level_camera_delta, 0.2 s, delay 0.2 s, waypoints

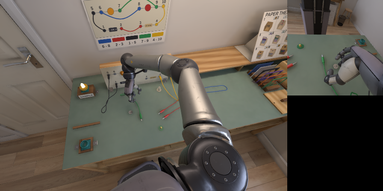R -34 567 370, 47 88 -10, -49 17 -85, 20, tips 14 17 90, 14 62 92, 5 36 62, -9 34 56. Base. Head -28 56. Camera 685, 0 83 56, 100 0 0

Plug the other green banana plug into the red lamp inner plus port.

R505521485492541503501t500500500i500500500m500500500r500500499 B500500500
